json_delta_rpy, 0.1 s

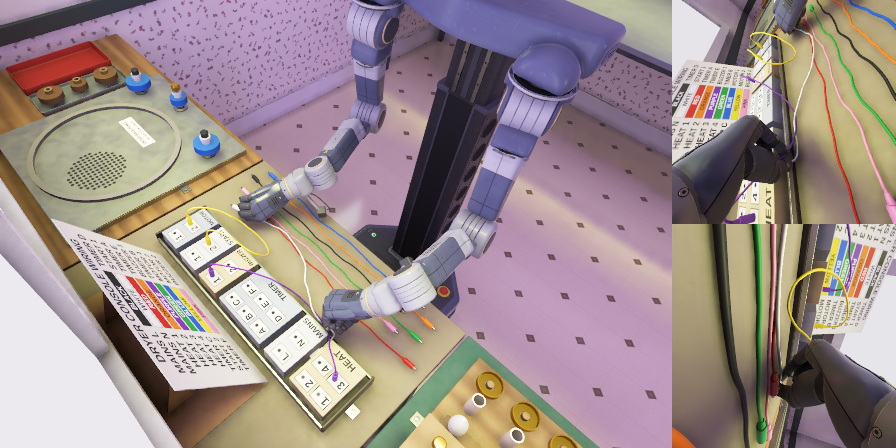R 481 -239 11, 26 -78 -57, 96 29 4, 0, tips 14 40 124, 16 58 126, 6 44 74, -10 40 66, -22 39 60. L 546 180 43, 24 9 -97, -33 94 0, 0, tips 13 -41 124, 18 -51 126, 6 -44 68, -10 -41 60, -21 -40 54. Base. Camera 883 437 920, -47 -41 -78, -71 70 7

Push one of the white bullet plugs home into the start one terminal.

{"right": {"position": {"x": 0.5, "y": -0.2, "z": 1.8}, "thumb": {"thumb_x": 0.1, "thumb_y": 1.9, "thumb_z": -0.6}, "index": {"index_x": 0.1, "index_y": -0.9, "index_z": -0.5}}}
